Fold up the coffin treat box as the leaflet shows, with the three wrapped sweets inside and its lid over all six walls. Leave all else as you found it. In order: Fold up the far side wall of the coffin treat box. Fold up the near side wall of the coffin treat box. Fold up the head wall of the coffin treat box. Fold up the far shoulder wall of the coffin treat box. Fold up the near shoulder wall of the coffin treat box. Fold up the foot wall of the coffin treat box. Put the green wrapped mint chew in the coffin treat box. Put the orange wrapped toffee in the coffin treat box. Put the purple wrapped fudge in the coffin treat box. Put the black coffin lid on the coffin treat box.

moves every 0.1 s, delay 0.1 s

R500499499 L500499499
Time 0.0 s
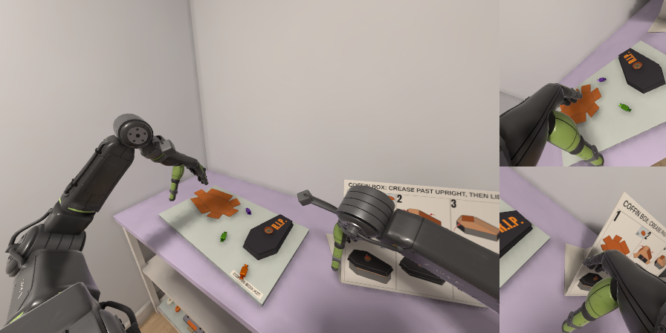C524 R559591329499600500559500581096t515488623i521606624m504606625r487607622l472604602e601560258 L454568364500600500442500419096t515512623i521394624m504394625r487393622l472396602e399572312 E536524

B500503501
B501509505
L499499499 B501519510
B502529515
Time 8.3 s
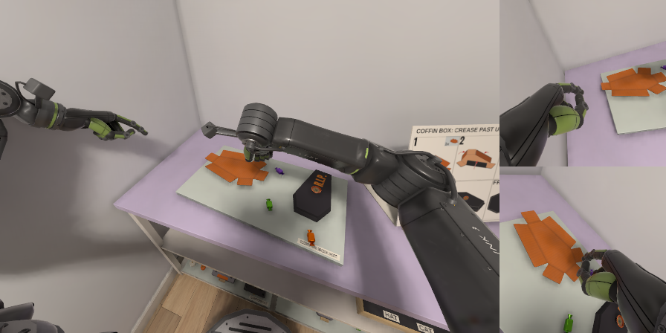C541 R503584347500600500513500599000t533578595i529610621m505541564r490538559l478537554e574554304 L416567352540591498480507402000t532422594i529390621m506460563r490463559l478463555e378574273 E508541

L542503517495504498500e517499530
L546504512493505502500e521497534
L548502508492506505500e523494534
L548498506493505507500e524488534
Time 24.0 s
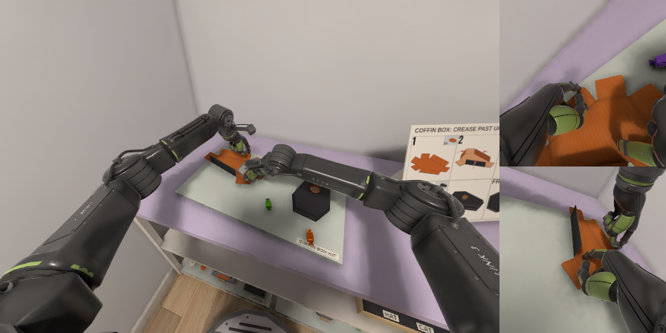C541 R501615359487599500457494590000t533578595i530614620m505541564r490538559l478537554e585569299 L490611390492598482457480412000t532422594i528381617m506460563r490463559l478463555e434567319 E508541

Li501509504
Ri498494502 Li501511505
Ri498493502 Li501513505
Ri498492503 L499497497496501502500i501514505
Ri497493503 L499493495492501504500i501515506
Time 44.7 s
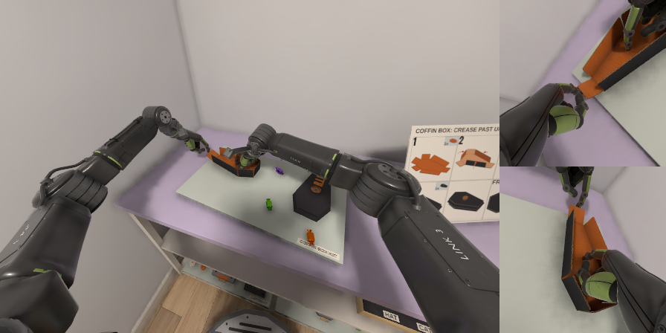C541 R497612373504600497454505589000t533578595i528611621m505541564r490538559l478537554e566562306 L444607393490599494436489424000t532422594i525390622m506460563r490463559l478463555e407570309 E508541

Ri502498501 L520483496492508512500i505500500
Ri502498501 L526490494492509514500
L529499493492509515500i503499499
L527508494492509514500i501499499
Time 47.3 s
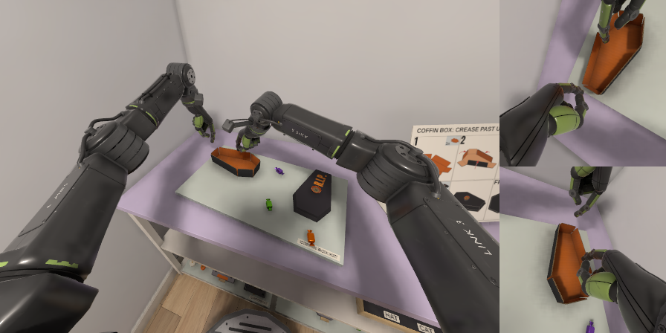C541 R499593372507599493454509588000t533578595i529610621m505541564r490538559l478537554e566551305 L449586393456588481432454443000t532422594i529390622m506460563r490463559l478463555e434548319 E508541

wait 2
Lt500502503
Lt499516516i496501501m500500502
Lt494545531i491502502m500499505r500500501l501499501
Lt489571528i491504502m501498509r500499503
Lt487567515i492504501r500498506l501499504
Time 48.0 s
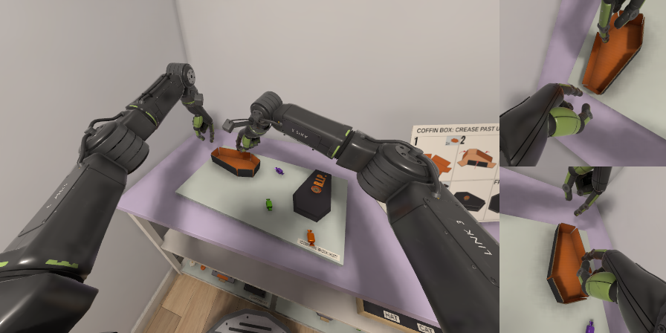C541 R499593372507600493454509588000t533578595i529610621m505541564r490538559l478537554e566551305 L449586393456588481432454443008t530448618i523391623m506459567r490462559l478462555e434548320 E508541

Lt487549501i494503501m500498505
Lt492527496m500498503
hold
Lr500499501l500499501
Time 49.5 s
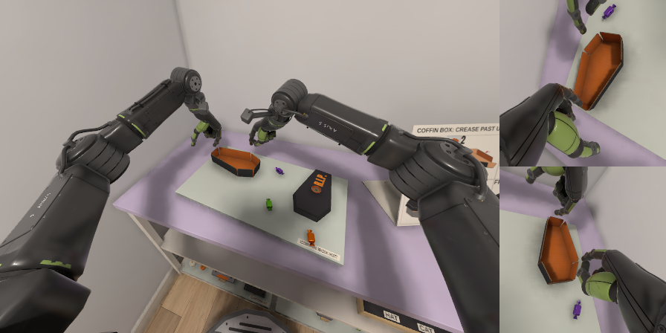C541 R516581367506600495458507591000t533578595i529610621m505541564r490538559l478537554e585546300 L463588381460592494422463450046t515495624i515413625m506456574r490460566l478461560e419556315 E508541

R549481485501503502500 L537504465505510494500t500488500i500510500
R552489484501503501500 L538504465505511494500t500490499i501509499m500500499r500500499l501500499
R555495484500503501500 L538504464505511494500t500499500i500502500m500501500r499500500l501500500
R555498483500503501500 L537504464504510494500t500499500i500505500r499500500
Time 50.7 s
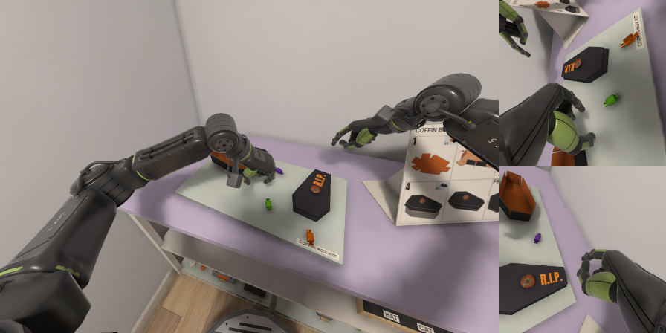C541 R577574350500600500470500595000t533578595i529610621m505541564r490538559l478537554e624550267 L509595341489596527401493486026t515481624i515425625m506456574r490460566l478461560e420571315 E508541

L514524485502504497500
R498499500500500500500 L504522494
L499514499
hold
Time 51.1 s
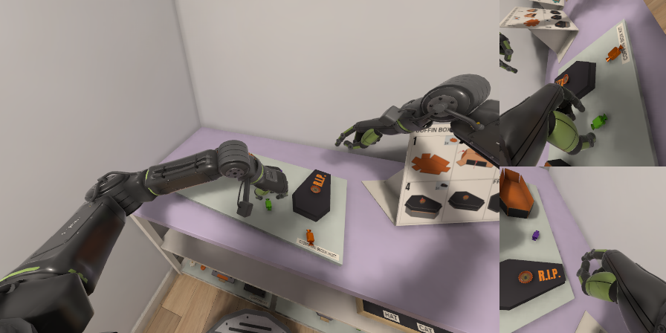C541 R578574350500600500471500596000t533578595i529610621m505541564r490538559l478537554e624550266 L517604334495595531400497492026t515482624i515425625m506456575r490460566l478461560e422578313 E508541

hold
hold
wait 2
R497498499 L498499500
R496498499 L497499500
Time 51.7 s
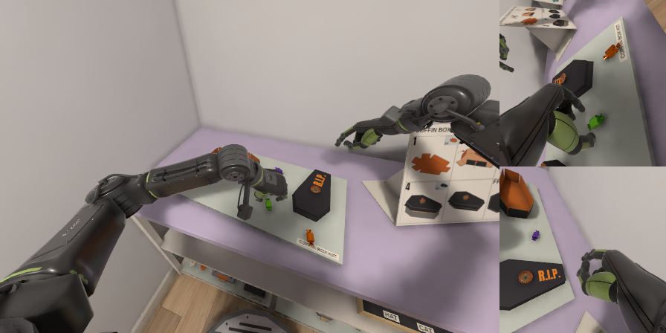C541 R578574350500600500471500596000t533578595i529610621m505541564r490538559l478537554e624550266 L517606334495595531400497492026t515482624i515425625m506456575r490460566l478461560e422579313 E508541

L498499500
hold
hold
L500506499499502500500t500498500i499502500
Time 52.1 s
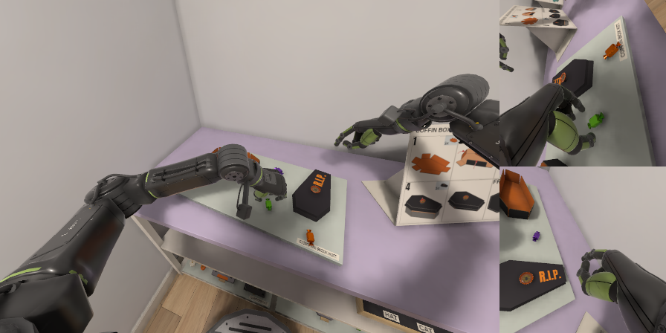C541 R578574350500600500471500596000t533578595i529610621m505541564r490538559l478537554e624550266 L516606335495595531400498492026t515482624i515425625m506456575r490460566l478461560e422578313 E508541

L501512499499503500500t500495500i499504500
L500514500i500504500
L499510499t500496500i500505500
L499505499t500496500i500505500
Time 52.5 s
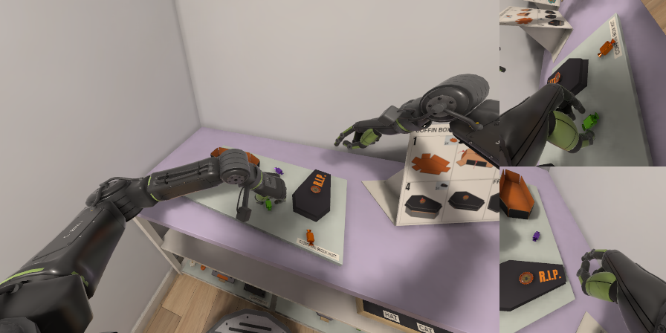C541 R578574350500600500471500596000t533578595i529610621m505541564r490538559l478537554e624550266 L517611335496595530400497495019t515477624i515429625m506456574r490460566l478461560e422581312 E508541

L499501499i500505500
Lt500497500i500505500
Lt500497500i500505500
Lt500496500i500505500
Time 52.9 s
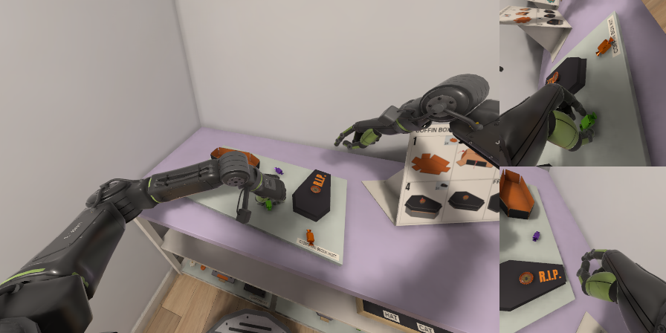C541 R578574350500600500471500596000t533578595i529610621m505541564r490538559l478537554e624550266 L517611335496595530400497495014t515474624i515435625m506456574r490460566l478461560e421581312 E508541

Lt500496500i501505500
Lt500496500i501505500
Lt500496500i501505500
Lt500498499i500503499
Lt501494498i501507497m500500497r500500498l500500497
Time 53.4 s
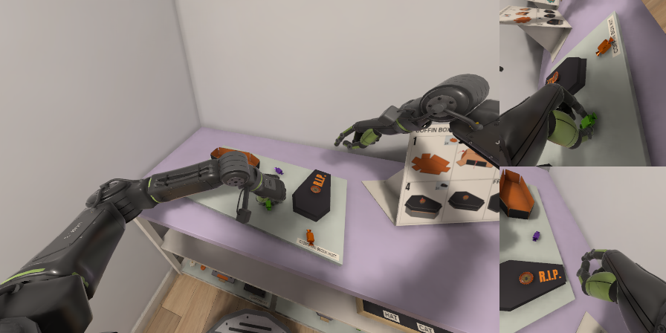C541 R578574350500600500471500596000t533578595i529610621m505541564r490538559l478537554e624550266 L517611335496595530400497495008t515470625i516439626m506456575r490460566l478461560e421581312 E508541

L499498499r500500497l501500497
L499488499t501492498i501507498m500500497
L499476500m500500497r500500497l501499497
L496464504m500500497r500500497
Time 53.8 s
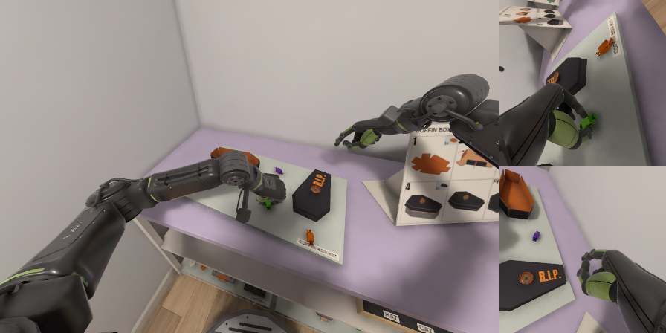C541 R578574350500600500471500596000t533578595i529610621m505541564r490538559l478537554e624550266 L517610334496595530400497495007t515470624i516441625m506456572r490460563l479461557e422580312 E508541

L491459511500501500500m500500497
L482470525500502500500m500500497r500500497l500500498
L474487537500504499500
L469496543500505499500m500500497r500499498l500499498
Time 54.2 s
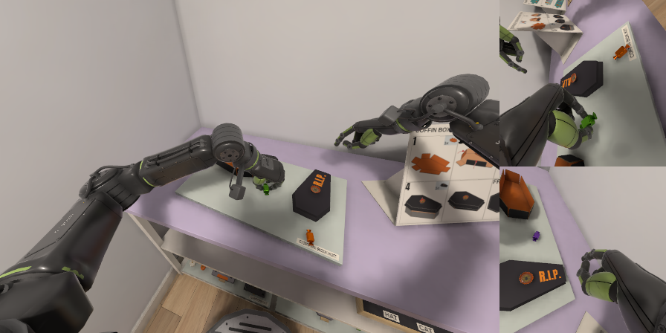C541 R578574350500600500471500596000t533578595i529610621m505541564r490538559l478537554e624550267 L512595342496595530400497497007t515470624i516440625m507456568r490460560l479460554e418572314 E508541

L469499543501506500500
L469498544501507500500
L469498544501507499500m500500499r499499499
L470498543501506499500
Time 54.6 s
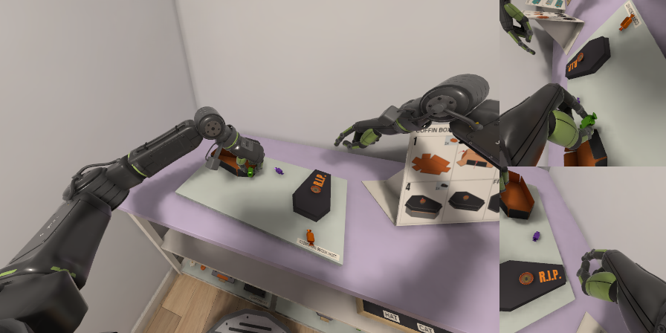C541 R578574350500600500471500596000t533578595i529610621m505541564r490538559l478537554e624550266 L500595359499595531400497505007t515470624i516440625m507456566r490459558l479459553e415571312 E508541

L470499543501506500500
L470499544501507500500
L470500543501506500500
L474512536501506500500
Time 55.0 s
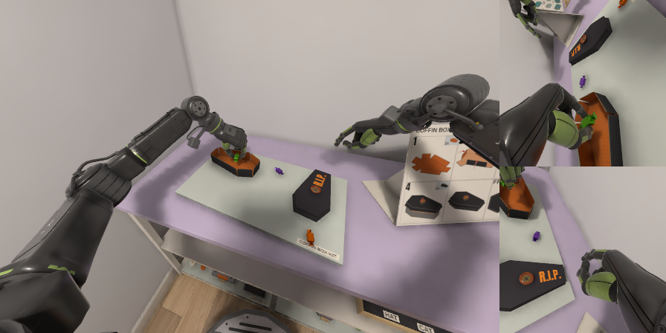C541 R578574350500600500471500596000t533578595i529610621m505541564r490538559l478537554e624550266 L488595378503595531401498515007t515470624i516440625m507456565r490458558l479459553e418569314 E508541

L480523528501505500500
L488531516e512504503
L495530505
L499522500501500501500
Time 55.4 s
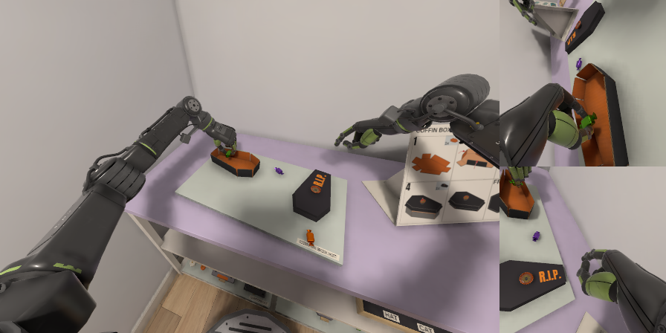C541 R578574350500600500471500596000t533578595i529610621m505541564r490538559l478537554e624550266 L479604390506595530402499522007t515470624i516440625m507456565r490458558l479459553e425568316 E508541

L499513499
L500505499
L499501499
hold
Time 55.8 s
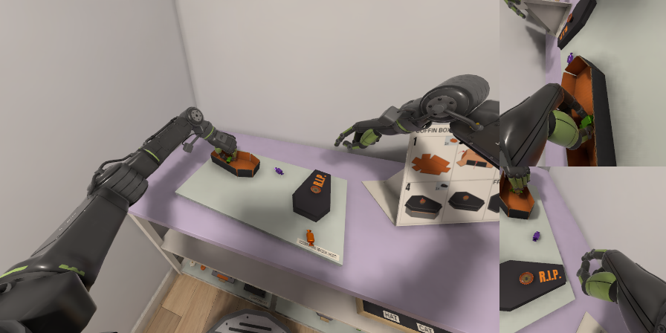C541 R578574350500600500471500596000t533578595i529610621m505541564r490538559l478537554e624550266 L479611390505595531403498522007t515470624i516440625m507456565r490458558l479459553e426571316 E508541

hold
Lt500496499i500504499
L500498499t500499500i500501500
L500497499t500502500i500498500
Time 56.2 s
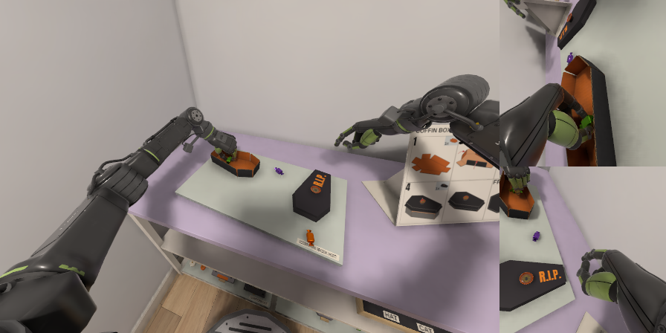C541 R578574350500600500471500596000t533578595i529610621m505541564r490538559l478537554e624550266 L479611390505595531403498522007t515470624i516440625m507456565r490458558l479459553e425571316 E508541

L500494499t500504500i500496500
L499484498t500511500i500487500m500500502r500500502l500500502
L500472497t500512500i499485500r500501504
L507466489t500507500i500490500m500503505l501503503
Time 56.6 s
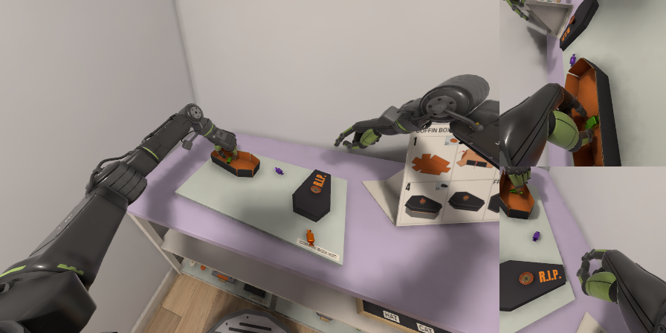C541 R578574350500600500471500596000t533578595i529610621m505541564r490538559l478537554e624550266 L479607390505595531403498522018t515477624i516432626m507456566r490458559l478459553e425570316 E508541

L515466479m500501507r500500504l501502503
L523479468499500500500r500499503l500501504
L528492462r500500502e488505495
L531500458498500500500m499499502r500500502l500500502
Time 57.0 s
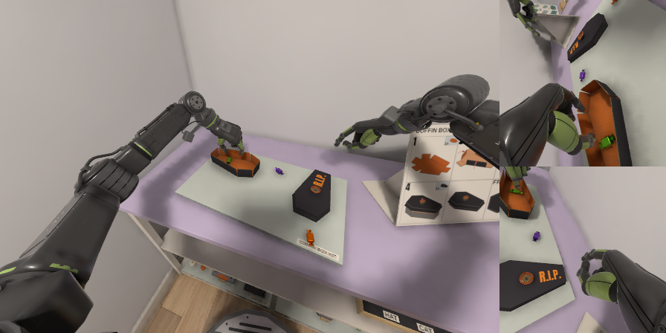C541 R578574350500600500471500596000t533578595i529610621m505541564r490538559l478537554e624550266 L487596381504595531402498522026t515482624i516425626m507457573r490459564l478461558e421568316 E508541

L532500457497499500500l501500501
L532500458497499500500i499500500m500500501
L532500457497499500500r500501501
L531499457497500500500
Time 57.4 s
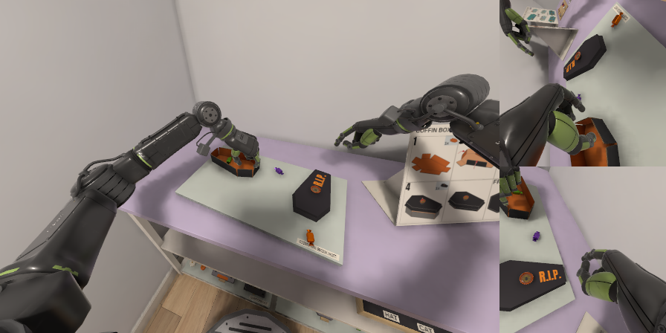C541 R578574350500600500471500596000t533578595i529610621m505541564r490538559l478537554e624550266 L501596363504596528402498521026t515481624i515425626m506456574r490459565l479461559e419571314 E508541

L532499458497500500500
L532499458497499500500
L532499458497499500500
L531499458497499500500e516499505
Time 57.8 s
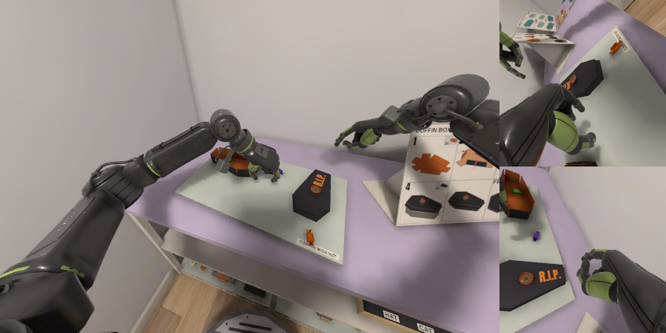C541 R578574350500600500471500596000t533578595i529610621m505541564r490538559l478537554e624550266 L516596343503597524402498519026t515481624i515425626m506457574r490460566l479461559e425573316 E508541

L531500458
L531499459498499500500
L531499458497499500500
L531499458497499500500
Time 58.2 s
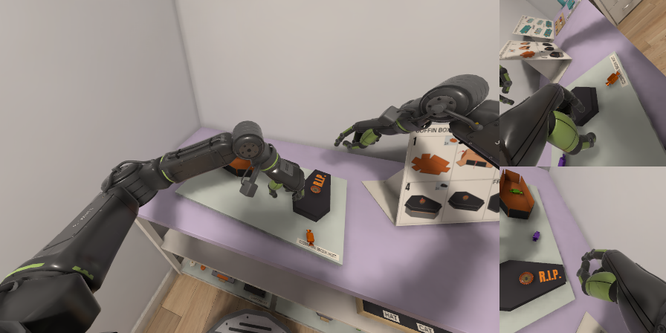C541 R578574350500600500471500596000t533578595i529610621m505541564r490538559l478537554e624550266 L529596327503598521402499518026t515481624i515425626m506457574r490460566l479461559e431572317 E508541

L530501459
L528508462498500499500
L524515467
L514521480499500500500
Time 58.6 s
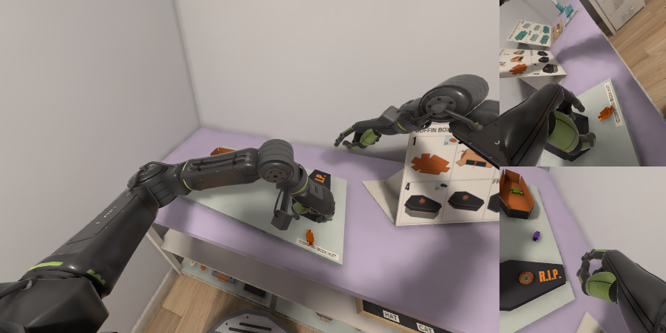C541 R577574350500600500471500596000t533578595i529610621m505541564r490538559l478537554e624550267 L541599310503598518402500517026t515481624i515425626m506457574r490460566l479461559e444574319 E508541

L504522492
L499515499
hold
hold
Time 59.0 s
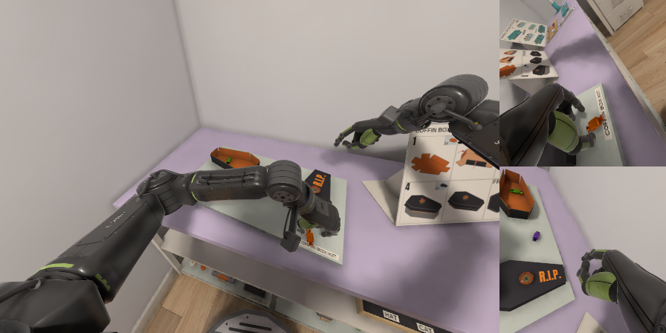C541 R577574350500600500471500596000t533578595i529610621m505541564r490538559l478537554e624550267 L544606307503598517402499517026t515481624i515425626m506457574r490460566l479461559e447579317 E508541

hold
L499506500500498499500t500496501i500506500
L498512500500496499500
L498513499t500495500i500506500
L499510499500499500500t500494500i500507500
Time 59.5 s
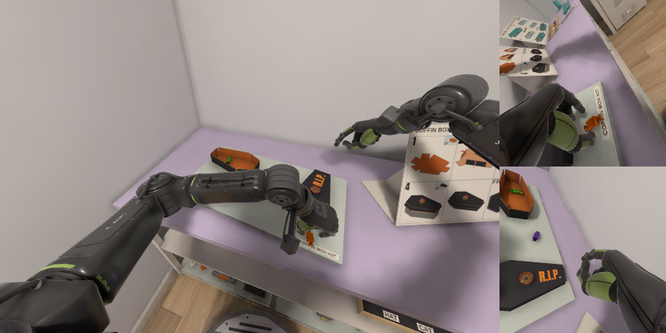C541 R577574350500600500471500596000t533578595i529610621m505541564r490538559l478537554e624550267 L544609307503598518401500515021t515479625i515429626m506457574r490460566l479461559e446581317 E508541

L499506500t500494500i500506500
Lt500495500i501507500
Lt500494500i501507500
L499500499t500493500i501507500
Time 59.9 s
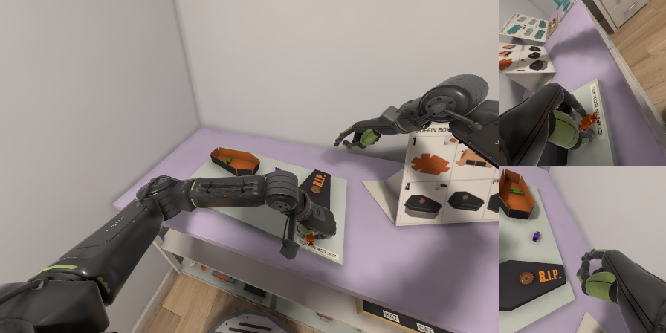C541 R577574350500600500471500596000t533578595i529610621m505541564r490538559l478537554e624550267 L544612307503598518401500514013t515474625i515436626m507457574r490460566l479461559e446582316 E508541

Lt500493499i501507499
Lt500491499i501507500
Lt500492498i500504499
Lt501488497i501508497m500500497r500500498l500500498
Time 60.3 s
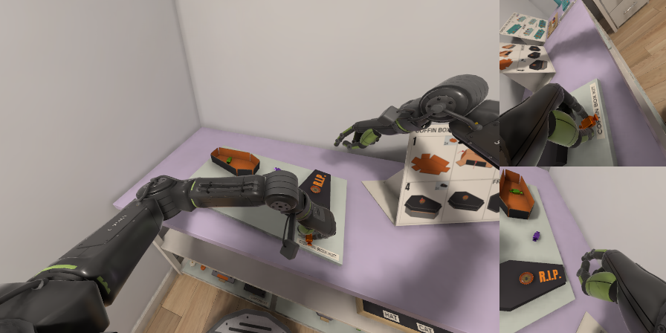C541 R577574350500600500471500596000t533578595i529610621m505541564r490538559l478537554e624550267 L544612307502598518401500514008t515472626i516442626m507457574r490460566l479461559e446582316 E508541

L499499500r500500497
L499489500m500500497l501500497
L498476500m500500497r500500497
L495462505t501493498i501506498m500500497r500500497l501500498
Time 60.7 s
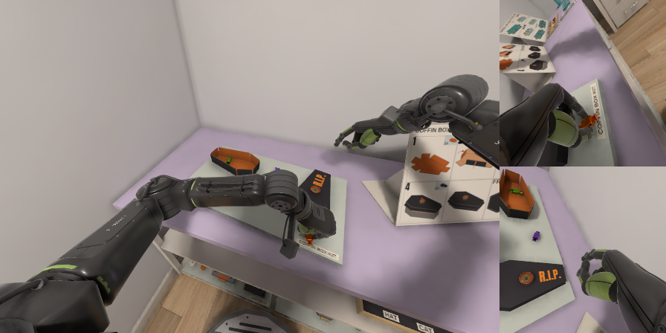C541 R577574350500600500471500596000t533578595i529610621m505541564r490538559l478537554e624550267 L543610307502598517401500514006t515470625i516441626m507457572r490460563l479461557e446581316 E508541

L489458512t501494498m500500497l500499498
L480471526500499500500r500499498
L472488539500498500500t501494499
L467497544500496500500r500499500
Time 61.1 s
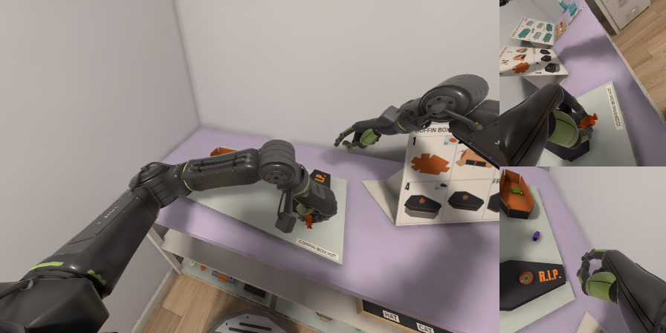C541 R577574350500600500471500596000t533578595i529610621m505541564r490538559l478537554e624550267 L539596313503598518401500513007t515471625i516441626m507456568r490460560l479460555e443573319 E508541

L467499545500494500500
L467499544500493500500
L468499544500493500500
L468499544500494500500
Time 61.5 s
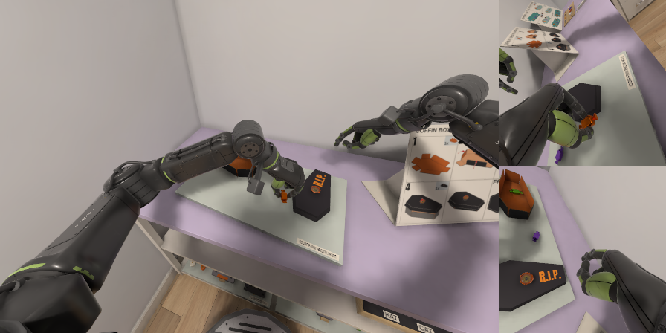C541 R577574350500600500471500596000t533578595i529610621m505541564r490538559l478537554e624550266 L525595333501598517400500505007t515471625i516441626m507456568r490459560l479460554e431573317 E508541

L467499545500494500500
L467499545501493500500
L467499544501493500500e487494497
L467499545501493500500e490493498
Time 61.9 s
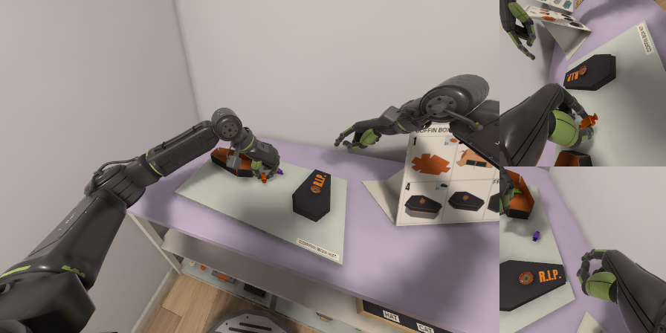C541 R578574350500600500471500596000t533578595i529610621m505541564r490538559l478537554e624550266 L510596355499599517400500494007t515471625i516441626m507456568r490459560l479460554e422571315 E508541

L468498544501493500500
L467498545500493500500
L468501543500494500500t501492498i501507498
L472512538501495500500m500500499r500499499
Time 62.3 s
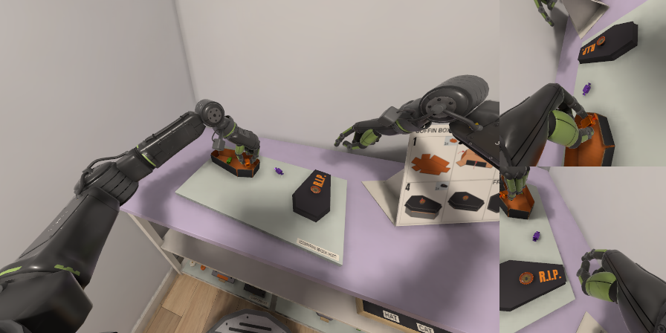C541 R578574350500600500471500596000t533578595i529610621m505541564r490538559l478537554e624550266 L498596372498599517401500486007t515471625i516441626m507456568r490459560l479460554e421569315 E508541

L478522530501495500500t501491498i501508498l500500499
L488529516t501491498i501509497m500499498r500499498
L496531505t501492498i501508497l500499499
L500523500i501507498
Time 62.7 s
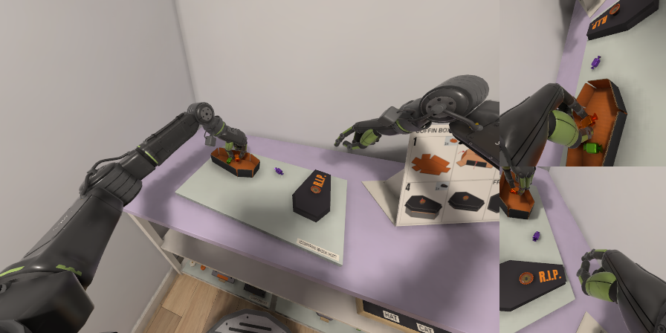C541 R578574350500600500471500596000t533578595i529610621m505541564r490538559l478537554e624550266 L489604385497599516402500479007t515470625i516441626m507456567r490458559l479460554e423571315 E508541

L500514499t501494499i501506499
Lm500501501r500500501l500501501
Li501507498
L499499499
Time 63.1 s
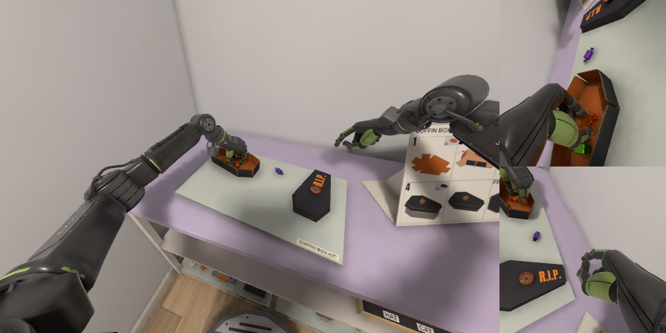C541 R578574350500600500471500596000t533578595i529610621m505541564r490538559l478537554e624550266 L489612385496598517402500480008t515471625i516441626m507456566r490458559l478459553e423575314 E508541

hold
hold
hold
L500499498
hold
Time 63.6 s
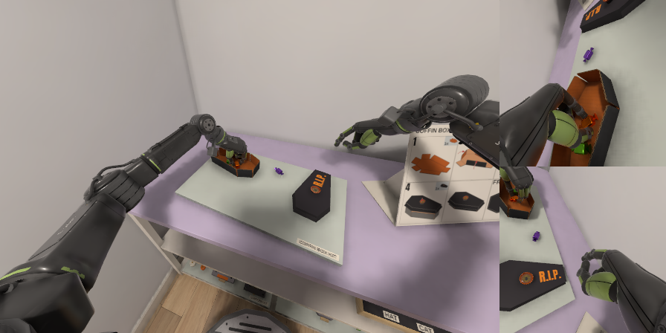C541 R578574350500600500471500596000t533578595i529610621m505541564r490538559l478537554e624550266 L489612385496598517402500479007t515471625i516442626m507456567r490458560l478460554e423575314 E508541

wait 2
Lt500496499i500503499
L499498499t499500500i500501500
L499497499t500502500i500498500
L499494499t500504500i499496500
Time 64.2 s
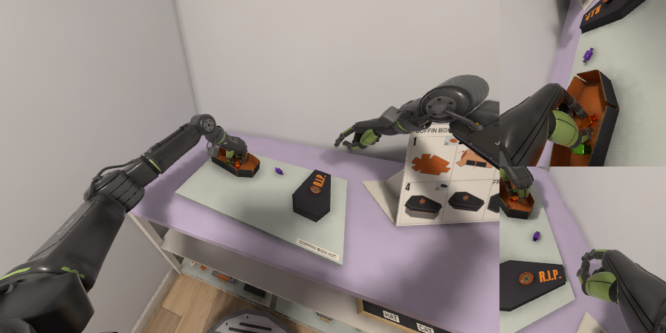C541 R578574350500600500471500596000t533578595i529610621m505541564r490538559l478537554e624550266 L489612385496598517402500480008t515472625i516441626m507456567r490458560l478460554e423575314 E508541

L500485499t500509499i499487499m500500502r500501502l500500501
L501475499t500513499i499483499r500502503l501501502
L507466498499498499500t501507499i500487499m500499503r500501505l501502503e504482506
L516464495498496499500i500495500m499499503l501501503
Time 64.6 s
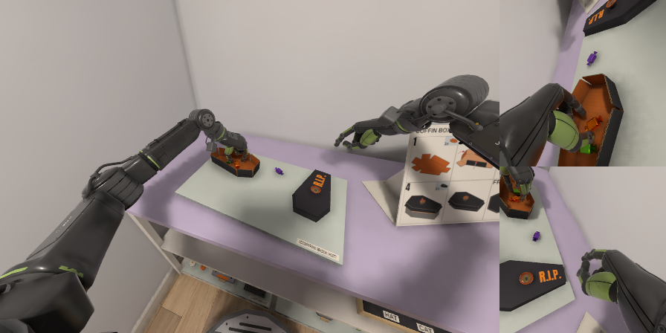C541 R578574350500600500471500596000t533578595i529610621m505541564r490538559l478537554e624550266 L489606385496598517402500479022t514480625i515430626m507456569r490459561l478460555e423573315 E508541

L529475493497493498500t500498500m500500505r500500502
L541489490496490498500m500501504r500500502
L546497489495488498500l500500501
L546498490495487498500l500500501
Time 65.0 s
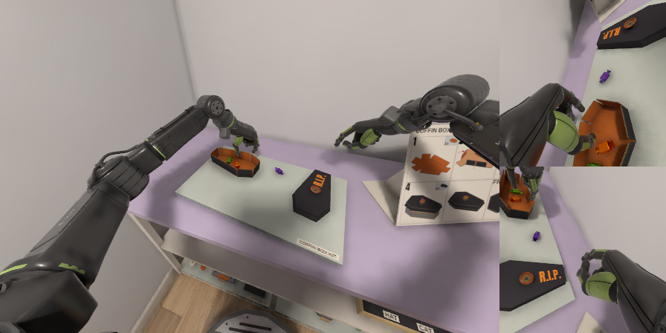C541 R578574350500600500471500596000t533578595i529610621m505541564r490538559l478537554e624550266 L503596381497599511405501467026t515482624i515425626m507456574r490460565l479461558e432567318 E508541

L546499490495488497500l500500501
L545501489496488497500
L540508490496488498500e528500502
L534516492496489498500e524503500
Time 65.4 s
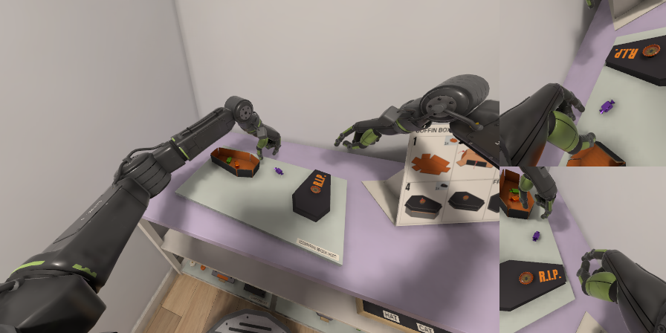C541 R577574350500600500471500596000t533578595i529610621m505541564r490538559l478537554e624550266 L521596377499600505412502452026t515482624i515425626m507457574r490460566l479461559e441567320 E508541

L519521496
L506522498499498499500
L499514499
hold
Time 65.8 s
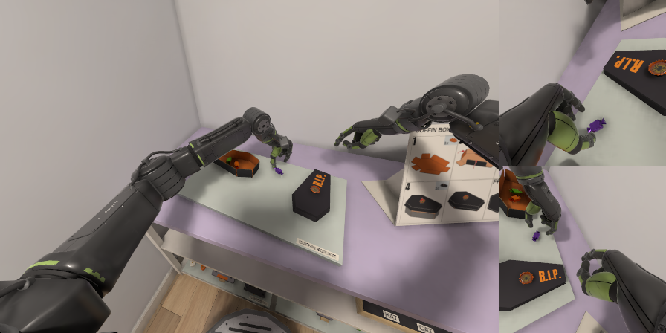C541 R577574350500600500471500596000t533578595i529610621m505541564r490538559l478537554e624550266 L530604375500600501417501444026t515482624i515425626m507457574r490460566l479461559e448569320 E508541

hold
hold
L498507499501498500500t500495500i500506500
L497514499501496500500
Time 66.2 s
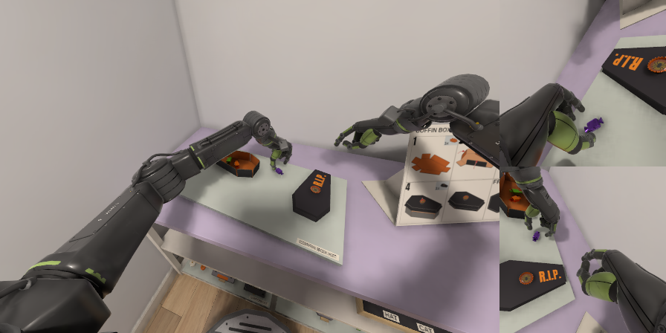C541 R577574350500600500471500596000t533578595i529610621m505541564r490538559l478537554e624550266 L530606375501600501418501443026t515481624i515425626m507457574r490460566l479461559e447571319 E508541

L497515499t500495500i500506500
L499509499t500496500i500506500
L499505499t500496500i500506500
Lt500496500i500506500
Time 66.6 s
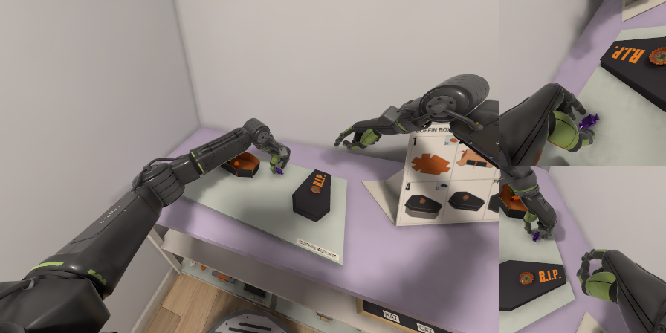C541 R577574350500600500471500596000t533578595i529610621m505541564r490538559l478537554e624550266 L530611375501600502419502441017t515476624i515432626m507457574r490460566l479461559e447573319 E508541

Lt500495500i500506500
Lt500495500i501506500
Lt500495500i501506500
Lt500499500i500502500
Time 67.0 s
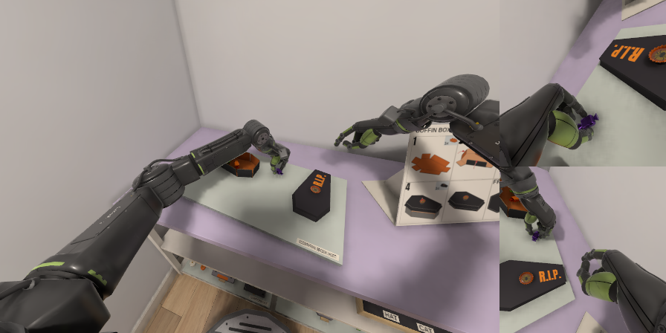C541 R577574350500600500471500596000t533578595i529610621m505541564r490538559l478537554e624550266 L530612375501600502419502441009t515471625i515439626m507457574r490460566l479461559e447574318 E508541

Lt501496499i501506498m500500499r500500499
Lt500493498i501509497m500500497r500500497l500499498
L499497499i501508497l501500497
L499488499t500490498i501508498m500500497r500500497l501500497
